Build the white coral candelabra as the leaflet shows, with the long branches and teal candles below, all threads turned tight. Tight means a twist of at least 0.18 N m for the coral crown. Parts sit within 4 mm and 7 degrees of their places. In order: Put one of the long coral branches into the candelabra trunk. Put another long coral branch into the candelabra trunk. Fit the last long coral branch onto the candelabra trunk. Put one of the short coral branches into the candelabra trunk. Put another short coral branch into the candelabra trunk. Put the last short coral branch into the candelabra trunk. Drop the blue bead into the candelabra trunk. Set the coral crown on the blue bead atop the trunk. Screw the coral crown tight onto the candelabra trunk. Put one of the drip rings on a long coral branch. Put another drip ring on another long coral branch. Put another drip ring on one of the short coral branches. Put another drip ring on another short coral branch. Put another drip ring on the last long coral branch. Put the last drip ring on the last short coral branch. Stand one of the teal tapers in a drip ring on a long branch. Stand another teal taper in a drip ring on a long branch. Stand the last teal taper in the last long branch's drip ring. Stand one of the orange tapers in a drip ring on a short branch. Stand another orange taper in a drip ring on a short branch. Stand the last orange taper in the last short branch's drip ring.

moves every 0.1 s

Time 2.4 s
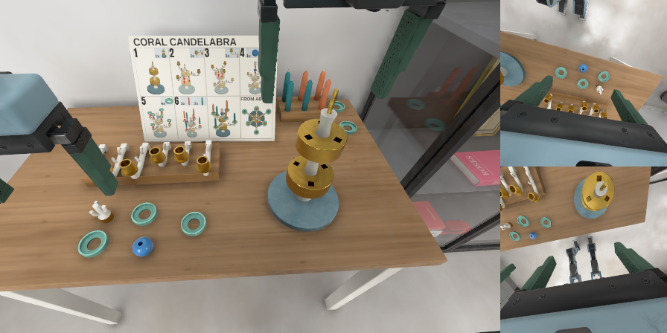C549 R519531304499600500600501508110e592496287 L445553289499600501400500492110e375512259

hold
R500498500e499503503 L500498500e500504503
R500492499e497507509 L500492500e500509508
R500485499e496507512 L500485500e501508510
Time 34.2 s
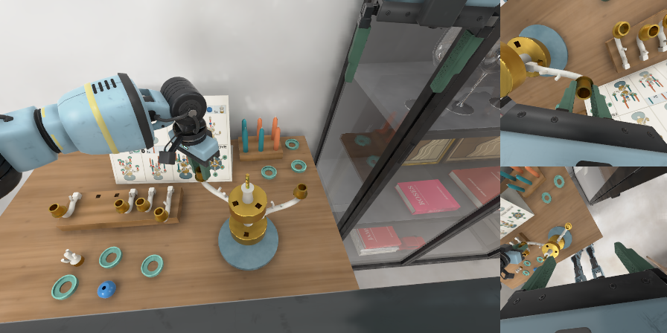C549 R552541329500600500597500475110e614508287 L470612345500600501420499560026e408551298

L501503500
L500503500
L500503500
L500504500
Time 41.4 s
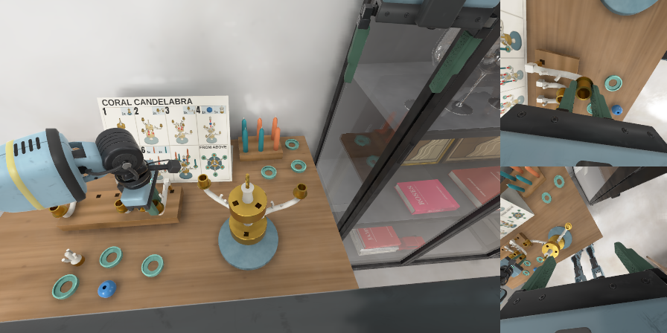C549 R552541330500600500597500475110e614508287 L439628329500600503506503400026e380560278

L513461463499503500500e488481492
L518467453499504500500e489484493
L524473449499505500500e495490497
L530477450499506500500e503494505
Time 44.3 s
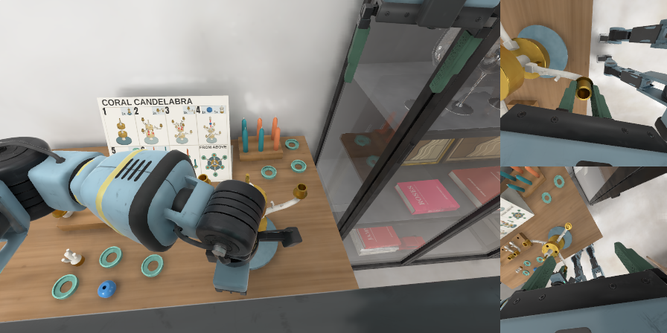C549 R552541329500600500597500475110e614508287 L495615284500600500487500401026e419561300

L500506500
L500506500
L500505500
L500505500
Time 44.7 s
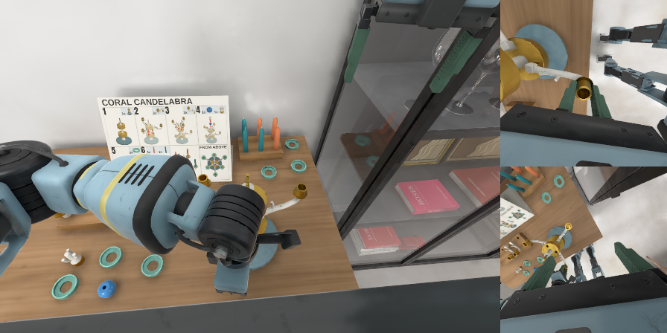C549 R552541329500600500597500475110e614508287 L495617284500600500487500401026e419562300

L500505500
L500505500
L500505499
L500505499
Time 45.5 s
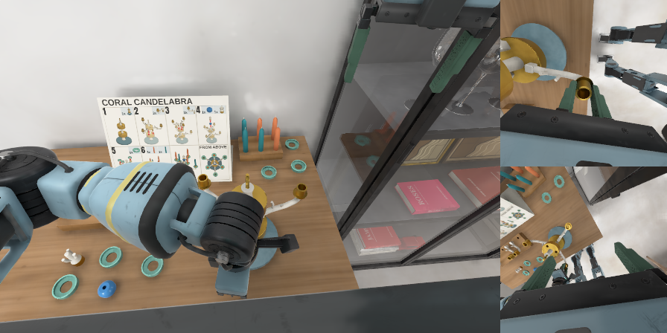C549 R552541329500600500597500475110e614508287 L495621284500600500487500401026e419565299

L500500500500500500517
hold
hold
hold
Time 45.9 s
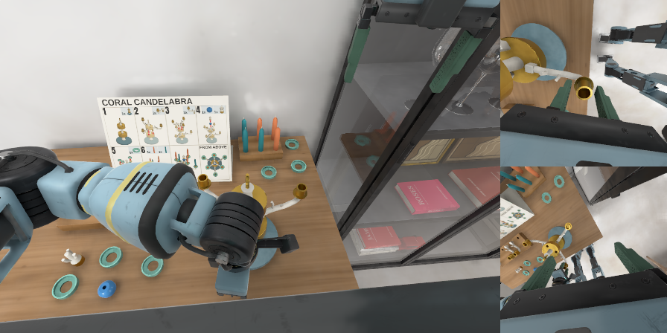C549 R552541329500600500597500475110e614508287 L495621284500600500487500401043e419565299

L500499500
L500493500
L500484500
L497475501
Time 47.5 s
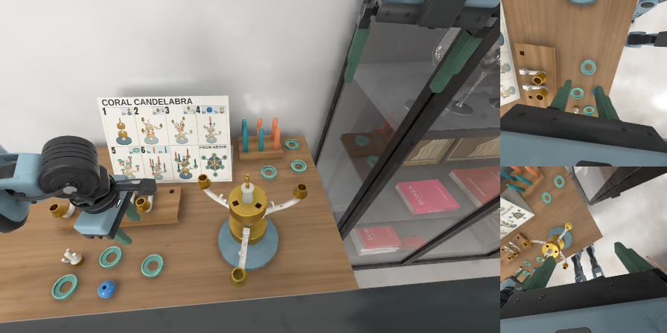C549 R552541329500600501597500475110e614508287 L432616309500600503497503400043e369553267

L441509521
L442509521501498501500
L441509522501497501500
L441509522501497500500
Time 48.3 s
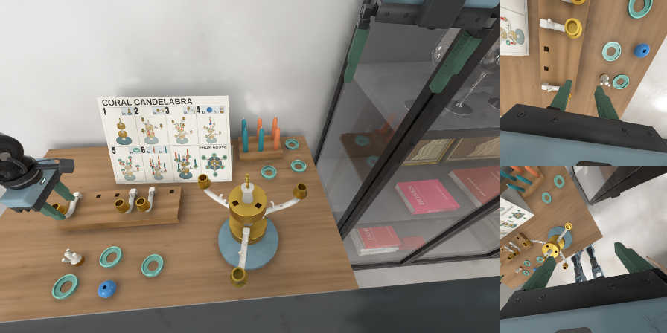C549 R552541330500600501597500475110e614508287 L382623328500600504505504400043e361552252

L445509521501497500500
L453510518501498500500
L464512514
L479513508
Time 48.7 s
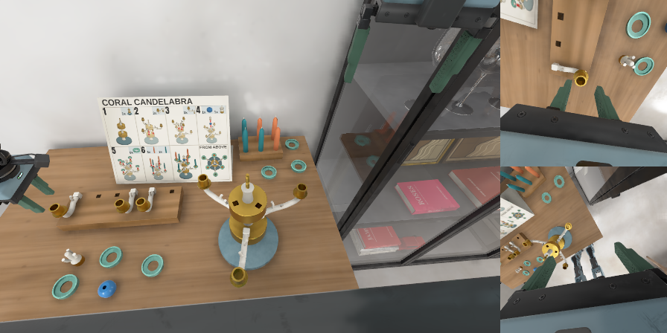C549 R552541329500600501597500475110e614508287 L363628335500600505507505400043e363554256

L492514503
L498510501
L500504500500499501500
hold
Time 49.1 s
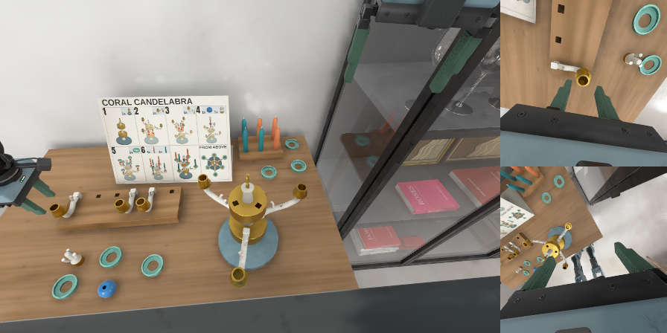C549 R552541329500600501597500475110e614508287 L362631335500600505508505400043e364556258

L501500500
hold
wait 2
L500507502
L501514503
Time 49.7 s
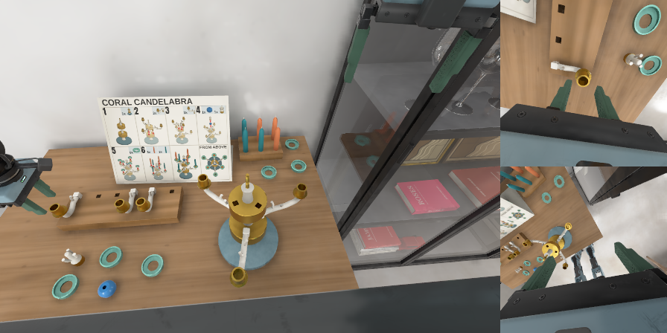C549 R552541330500600501597500475110e614508287 L362632336499600505508505400043e364556258

L501519503
L500520501
L500517500
L500512500
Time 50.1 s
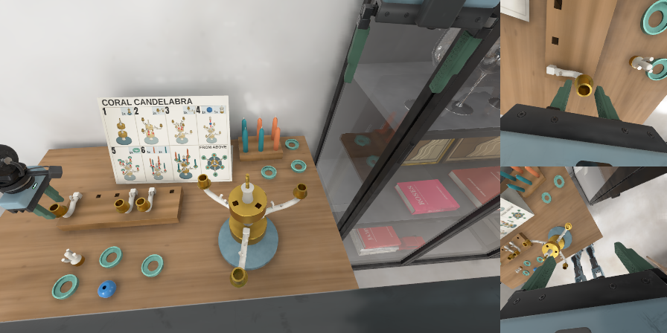C549 R552541329500600500597500475110e614508287 L363640336500600505508505400043e366560260

L500506500
hold
hold
L500500500
L500500500501500500460
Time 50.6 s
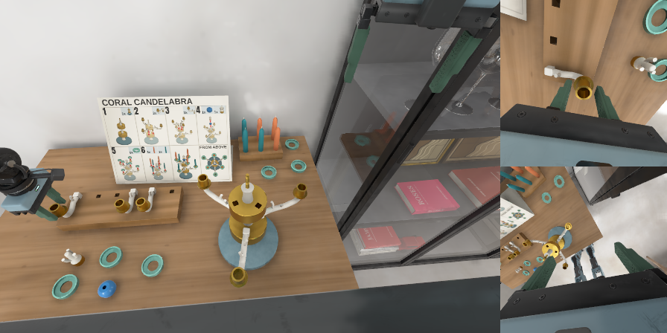C549 R552541330500600501597500475110e614508287 L363642336500600505508505400043e366561260

L500500500501500500460
L500500500500500500462
hold
L500499500
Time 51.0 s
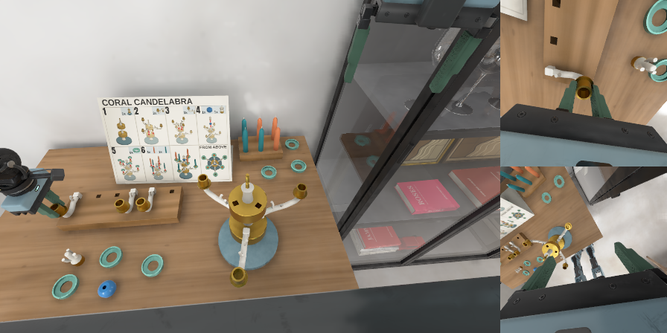C549 R552541330500600500597500475110e614508287 L363642336500600506508506400026e366561260

L500492500
L500482499
L500474499e494486495
L503470499500498499500
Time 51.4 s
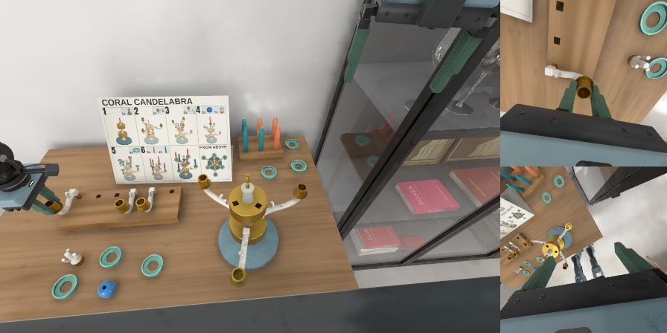C549 R552541329500600500597500475110e614508287 L363635336499600506508506400026e365557259

L516465500500491499500
L530463502500482499500
L544468505499473498500
L552476507499466498500
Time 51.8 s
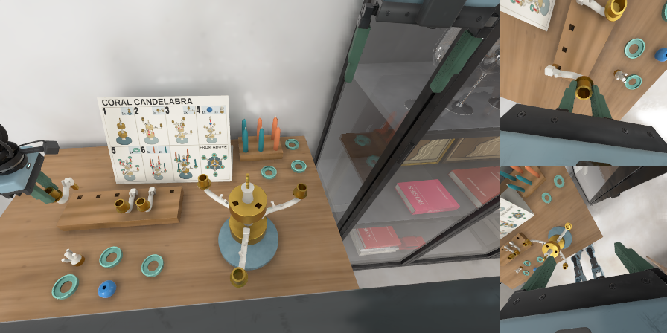C549 R552541329500600501597500475110e614508287 L374621336500600505532505405026e363552258

L557481508499464498500
L558481508500463498500e510495519
L557481507500463498500e512494522
L557481507499463498500e515495524
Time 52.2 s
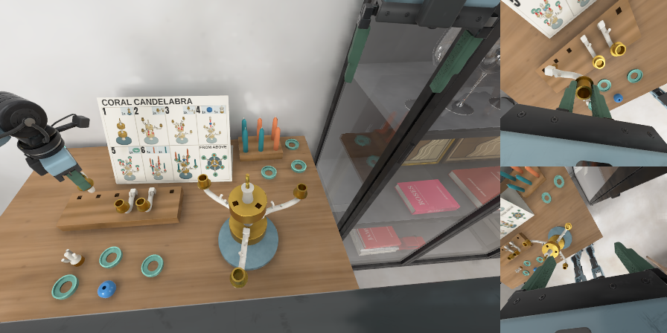C549 R552541329500600500597500475110e614508287 L398612339500600505576503435026e368550266

L557481507499463498500
L557480508500463499500
L557481507499463499500
L557481507499463499500
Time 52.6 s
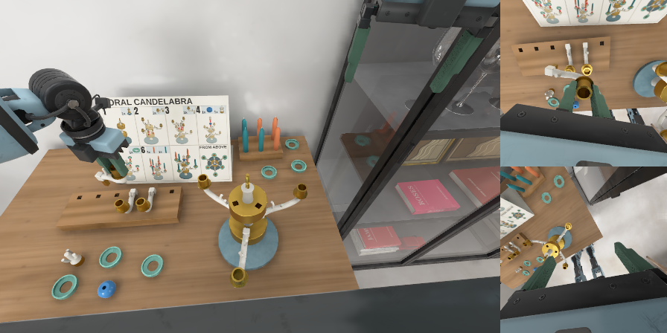C549 R552541329500600500597500475110e614508287 L423604342500600503599501484026e377549277

L557481507500463499500
L557481507500463499500e533491528
L557480508500463499500
L557480508499463499500
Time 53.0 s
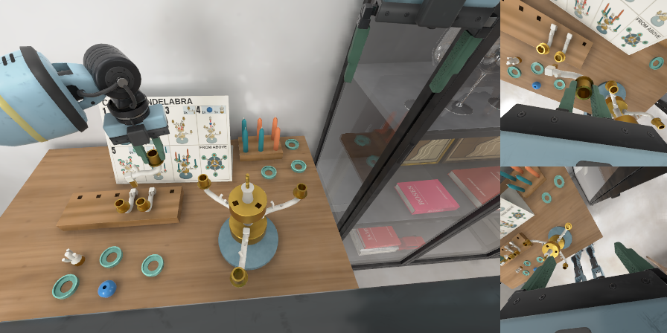C549 R552541330500600501597500475110e614508287 L447596345500600503593499537026e391546290

L557482507499464499500
L557481507500464499500
L556481507500463499500
L556480507500463499500
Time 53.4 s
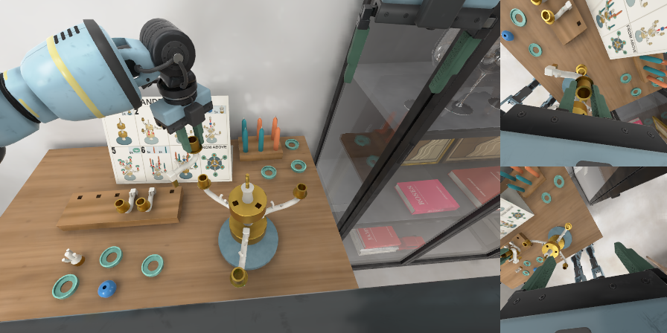C549 R552542330500600500597500475110e614508287 L472588347500600501561499580026e410542300

L556481506499464500500
L555484506499467500500
L547493503500476500500
L537501500501485500500
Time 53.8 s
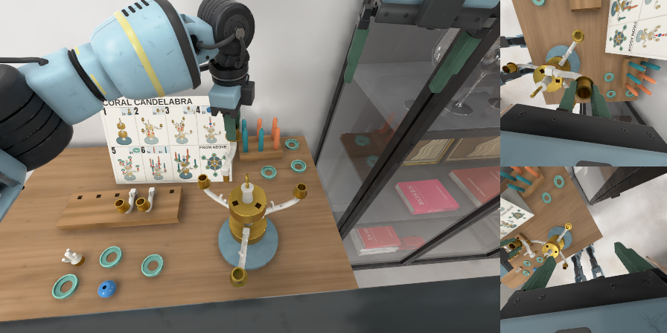C549 R552542330500600500597500475110e613508287 L495582349500600500519500598026e432538304

L525505499501493500500
L516505498
L508504499
hold
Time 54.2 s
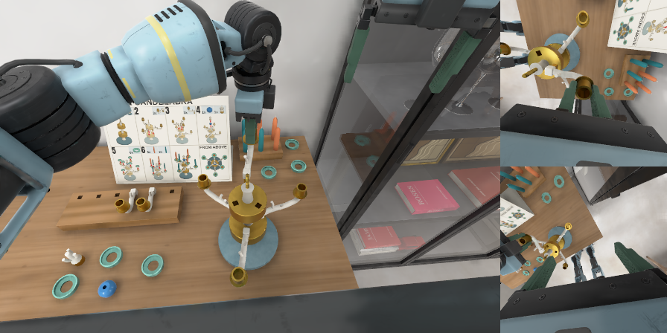C549 R552542330500600500597500475110e614509287 L503584348500600501512499599026e439539304

L500500500
hold
hold
L501501499499499500500
L502502498499499499500
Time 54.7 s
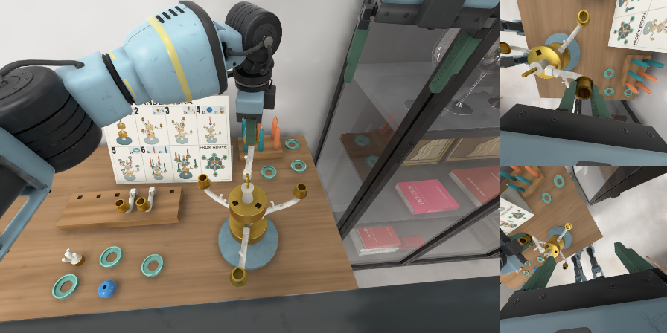C549 R552542330500600500597500475110e614508287 L503584348500600500512500599026e439539304

L503504498
L502504499
L501504499
L500504500
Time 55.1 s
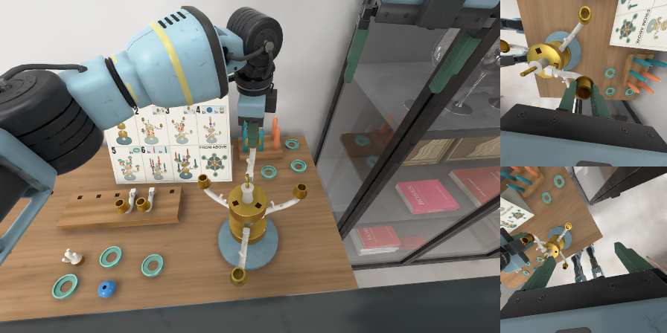C549 R552542330500600500597500475110e614509288 L504586348501600500512500599026e439540304

L500504500
L500503500
L500503500
L500503500
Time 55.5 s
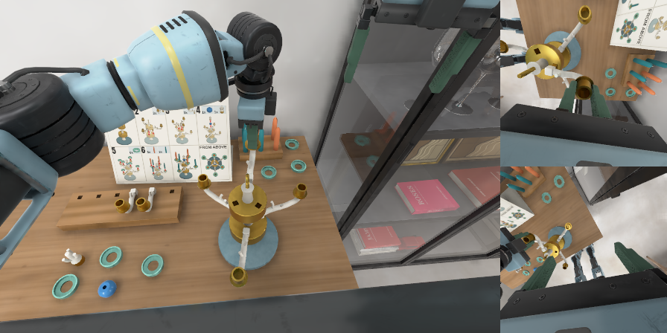C549 R552542330500600500597500475110e614508288 L504588348501600500512500599026e439541304

L500504500
L500505500
L500506500
L500505500
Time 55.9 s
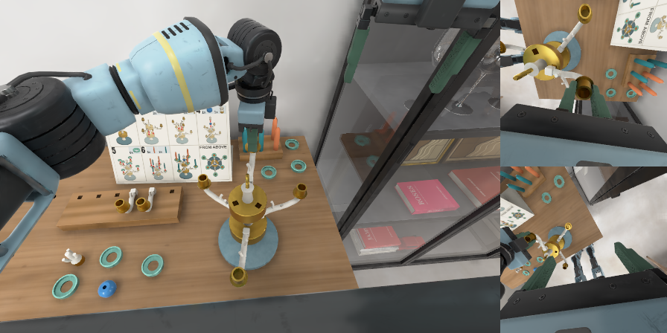C549 R552542330500600500597500475110e614509288 L504590348501600500512500599026e439542304

L500505500
L500506500
L500506500
L500505500
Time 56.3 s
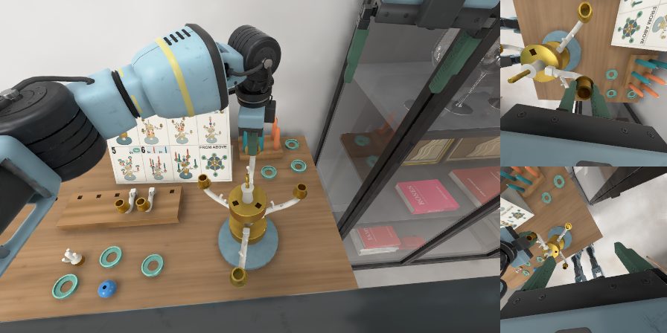C549 R552542330500600500597500475110e614509288 L504592348501600500512500599026e439543304

L500505500
L500504500
hold
hold
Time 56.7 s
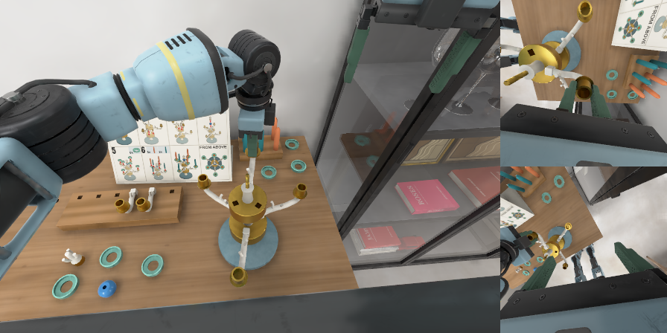C549 R552542330500600500597500475110e614509288 L504594348501600500512500599026e439544304

L500500500500499500517
hold
L500500500500500500500
hold
L500499500
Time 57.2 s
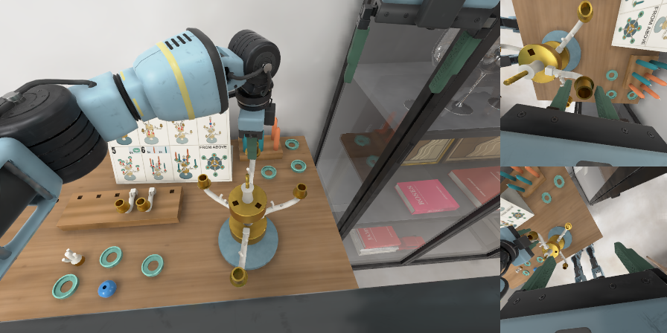C549 R552542330500600500597500475110e614509288 L504594348501600500511500599043e439544304

L500492500
L500482500
L496473499
L489470498
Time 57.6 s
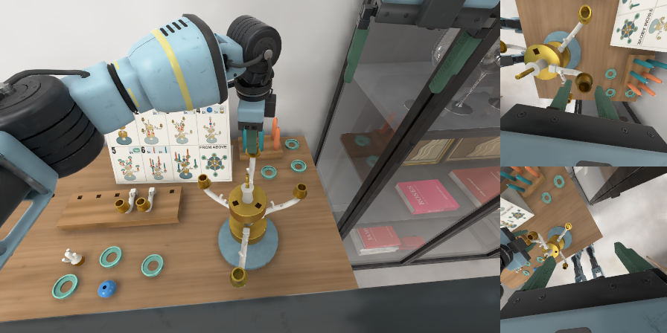C549 R552542330500600500597500475110e613508287 L503587348501600500511500599043e438541304

L471486497500498500500
L452509496501497500500
L441525495501497500500
L441528494501497500500
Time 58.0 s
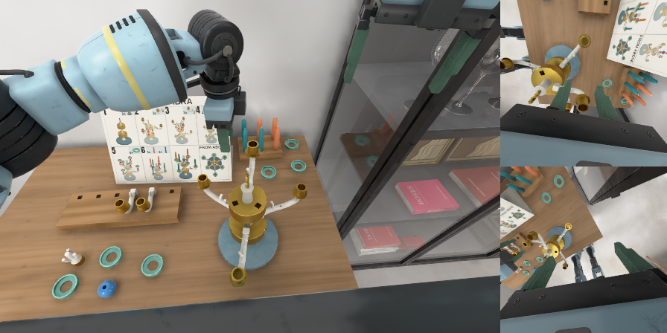C549 R552542330500600500597500475110e614509287 L485588346501600502508498600043e421542302

L442529493500496500500
L443529493500496501500
L442529493500497501500e454511479
L442529494501497500500e456510476
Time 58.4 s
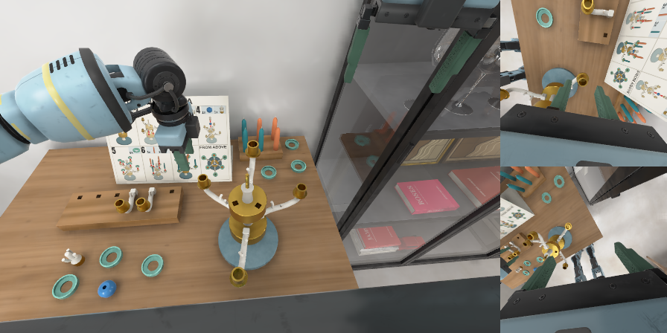C549 R552541330500600501597500475110e614508287 L460600344500600503503497600043e399548295

L442529494501497500500e459511473
L442529494501497500500
L442529494501497501500
L442529493500496501500
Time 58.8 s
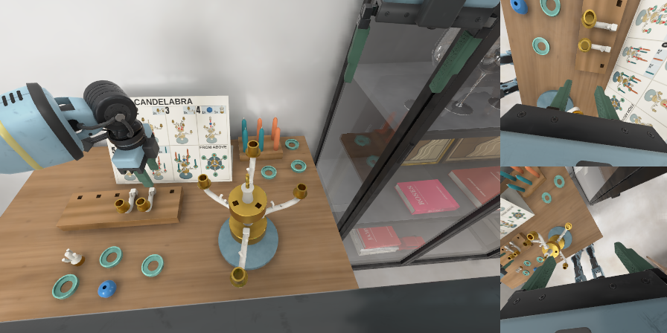C549 R552541330500600501597500475110e614509287 L436613342500600504498496600043e382553283

L443528494500496500500
L445528495501497500500
L454526495501498500500
L466523496501498501500
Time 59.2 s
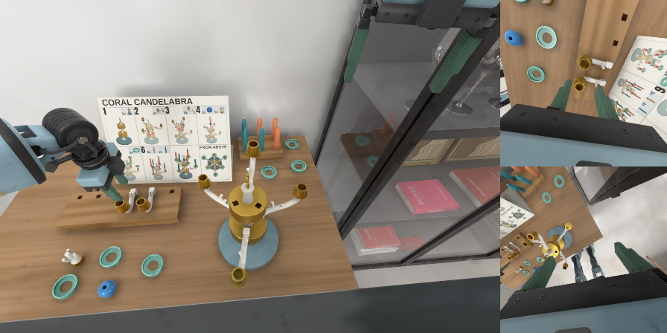C549 R552541330500600501597500475110e614508287 L413625340500600505493495600043e373557271

L481520498
L492517499
L498510500
hold
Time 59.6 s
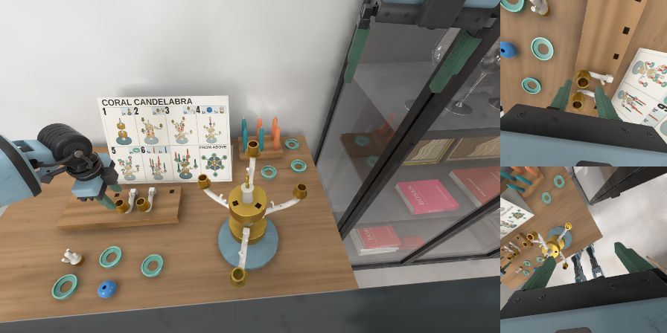C549 R552541330500600500597500475110e614508287 L407632339499600506492494600043e372559269

hold
hold
hold
L500507500e501499502
L500514500
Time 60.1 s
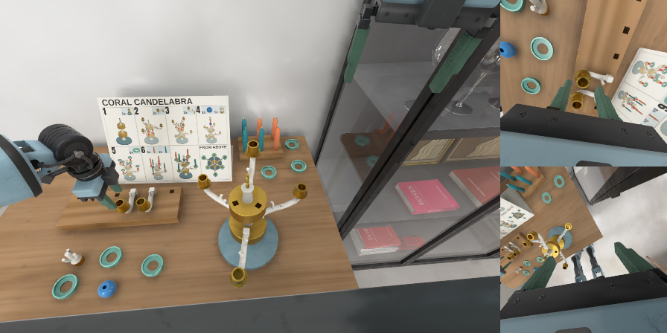C549 R552541330500600500597500475110e614508287 L408633339499600506493494600043e372559270

L501518501500500499500
L501518501
L501515500
L500512500
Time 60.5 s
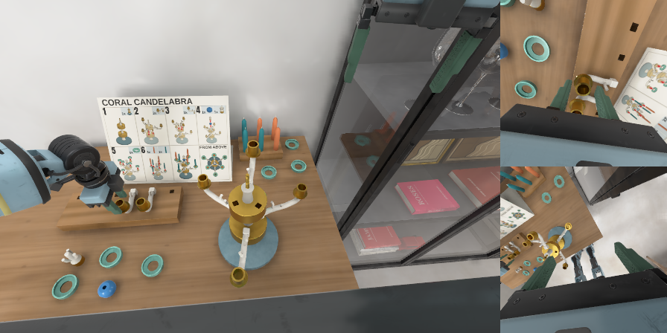C549 R552541329500600500597500475110e614508287 L408640339500600506493494600043e373562270

L500506500
hold
hold
L500500500500500500460
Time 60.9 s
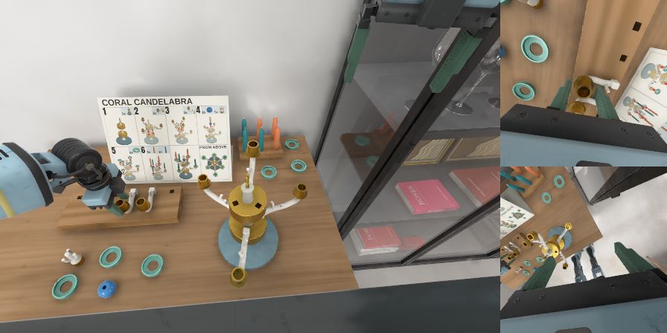C549 R552541329500600501597500475110e614508287 L408641339500600506493494600043e374563271

L500500500500500500460
L500500500500500500461
hold
L500499500
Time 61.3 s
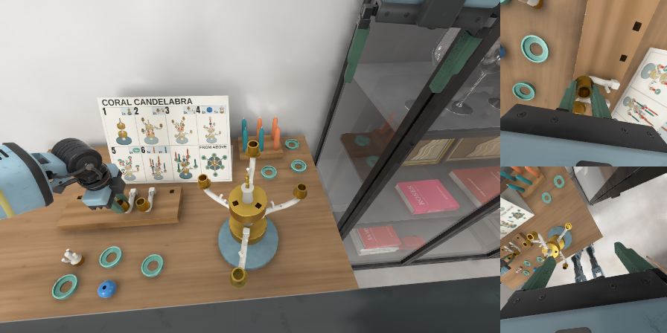C549 R552541329500600500597500475110e614508287 L408641339500600506493494600026e374563271

L500492500
L500482499
L500474499
L503469498500501500500
